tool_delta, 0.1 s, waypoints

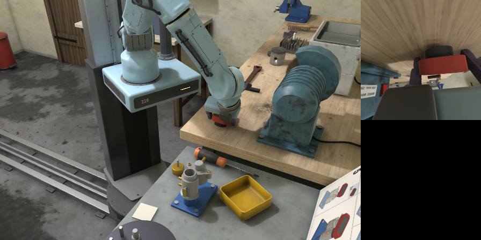R 154 587 862, 20 91 36, -87 -1 49, 72. Base. Camera 652, -1 56 83, 100 2 0

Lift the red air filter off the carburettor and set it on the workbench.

R500498500500500500500 B500500500
